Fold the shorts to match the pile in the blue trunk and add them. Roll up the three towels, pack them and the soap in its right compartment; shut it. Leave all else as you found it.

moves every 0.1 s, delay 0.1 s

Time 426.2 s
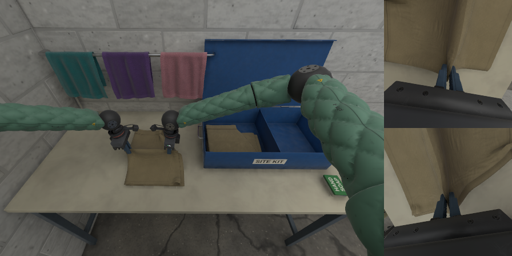C544 R471669380486599500500500600008e592562361 L419669380514599500500500400008e329552306 E500543

L501499499
hold
hold
L501498498
R503498498 L502498498
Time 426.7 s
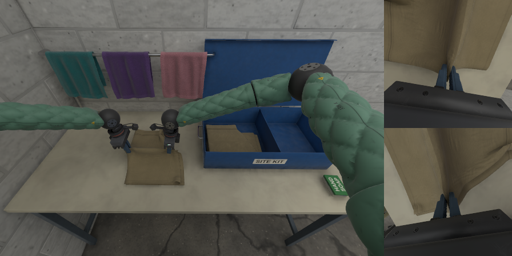C544 R471668380486599500500500600008e592561360 L419668380514599500500500400008e329552306 E500543

R504498498 L503498498
R504498498 L503498498
hold
hold
hold
R501485500 L501485500
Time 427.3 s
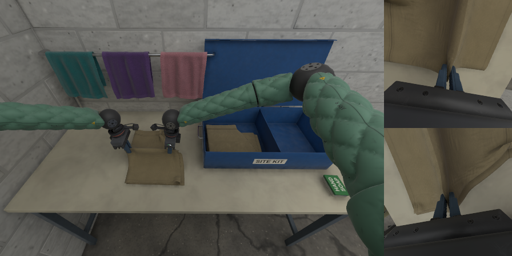C544 R471668380486599500500500600008e593561360 L420668380514599500500500400008e329552306 E500543

R501471500 L501471500
R502463501 L501463500
R502463500 L500463500
R501465500 L500464501e500489499
R501465501 L500464502e501487500
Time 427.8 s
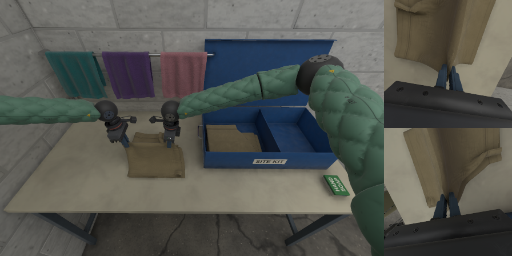C544 R472655381486599500500500600008e596554360 L420656381514599500500500400008e327548303 E500543

R501465502 L501464502
R502464502 L501464501
R502464500e500484499 L500464501
R502464500e499483499 L500465500
R502464501 L501463500
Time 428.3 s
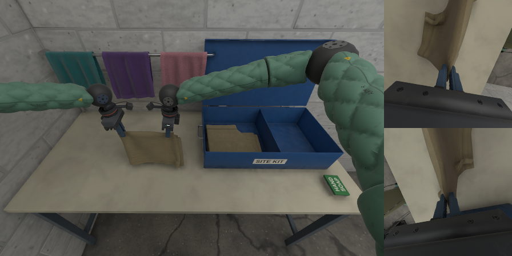C544 R472638382486599500500500600008e598544359 L420638382514599500500500400008e325542299 E500543

R502464501 L501463501
R503465501 L501465501
R504465501501500500500 L502465501e503487502
R505465501 L503465501501500500500
R506465501501500500500 L505464502502499501500
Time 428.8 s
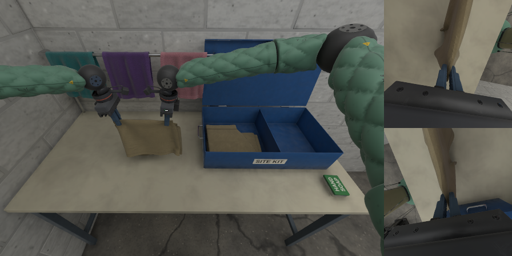C544 R472621383486599500500500600008e601535357 L420621383514599500500500400008e324536296 E500543

R509466502502500499500e504484496 L507466502502499501500
R511467503502500500500e503485496 L509467503502500500500
R513467503503500500500 L511467504503500500500
R514469503503501500500 L513468504503499500500
R516468504504501499500 L515467504504499501500
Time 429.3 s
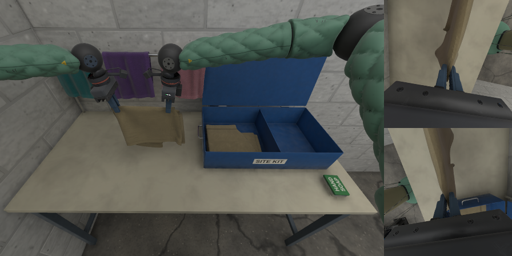C544 R476604384485599503500497600008e605526354 L424604385514599504500504400008e325530296 E500543

R517469504504501499500 L515468503504499501500e509487510
R517470504504500500500 L516470503504500500500e510487511
R519471504504501500500 L517471504504500500500e511487512
R521474504504501499500 L519474505504499500500
R523477505503501499500 L522477506504499500500
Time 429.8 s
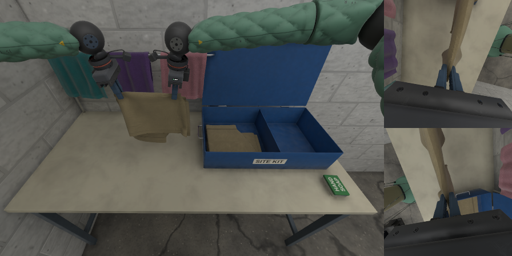C544 R483589387485598510501490599008e613518349 L431589387514599510501510400008e328524298 E500543

R525483506503500500500 L524482506504499500500
R528487507503500500500e518498491 L526487507503500500500
R530492507503501500500e519499490 L529491507503500500500
R532494507503501499500 L531494507503500500500
R534498507503500499500 L532497507503499500500
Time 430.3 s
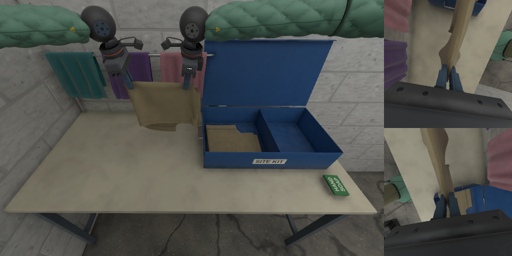C544 R495581391485598516502484599008e623514342 L443581391514598516502515401008e335518306 E500543

R535497507503500500500 L533497508503499500500e526491527
R535499507502501500500 L534498508503500500500
R536499507502501499500 L535498508503500501500
R535499508503501499500 L534500507503499501500
R535498508e522507487 L534500508503499500500
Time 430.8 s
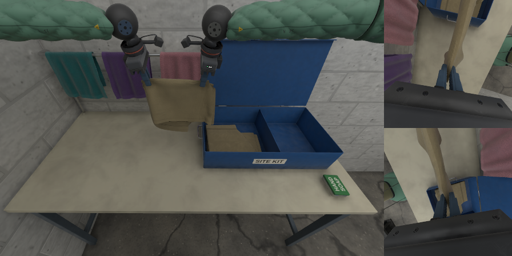C544 R511580395486597520503480598008e636516335 L459580395514597520503520402008e345513317 E500543

R535499508503500500500e520507487 L534499508503500500500
R535499507503500500500e519508487 L533498508503500500500
R535499507503501499500e519509487 L534499507503500500500
R535499508503501499500e518508487 L534499507503499500500
R534499508 L533499508503499500500
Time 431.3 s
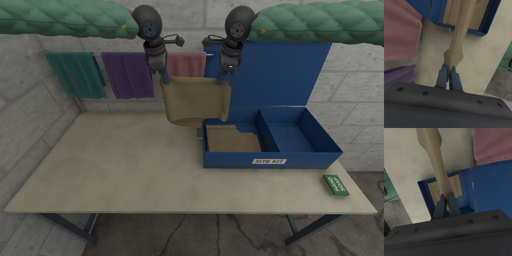C544 R529580399486596524504476597008e648519326 L476580399513596524503524403008e358510327 E500543

R534499508503500500500 L533499508503500500500e532497522
R534499508 L533499508503500500500e533497521
R533499507503501499500 L532499508504499500500e532499520
R533498507503501499500 L532499507e533501521
R533498507503501499500 L532499508503500500500e533502520
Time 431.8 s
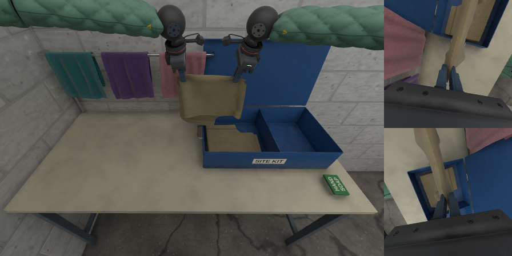C544 R545581404486595528504472596008e657522317 L493580404513595528504528404008e371506336 E500543

R533499507503501500500 L532499508503500500500e534502519
R533500508 L532500508503500500500e534503518
R534499508503500499500 L532499508503499499500e534504518
R533499508503500499500 L532499508504499499500e535504517
R530499508503501499500 L529500508e534505516
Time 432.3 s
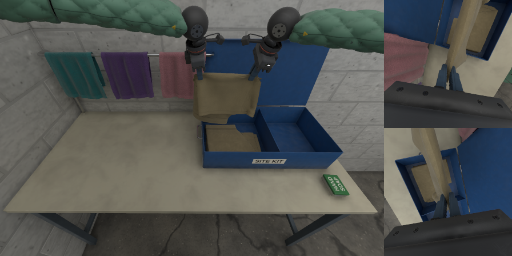C544 R562581408486593533505468594008e666526307 L510580408513594532504532405008e387505344 E500543

R528501509503501500500 L527501509503500500500
R525503511503501500500 L524503511504500500500
R522506513503501499500 L521506513504499500500
R517508515504500499500 L516510515504499500500
R512511517504500499500 L511513517505499500500
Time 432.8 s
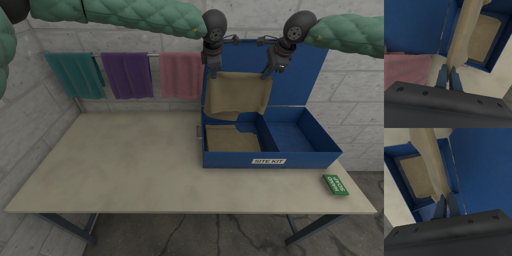C544 R576583414487592537506463593008e671530301 L524582414513592537505537407008e400505349 E500543

R508515519505501499500 L506516519505500500500
R504517521505501500500 L503518521506499500500
R501519522505501500500e491508516 L500519522506499500500e517516510
R500519521505501499500e490507517 L499519521505499500500e516516509
R499511513e491504514 L498512514
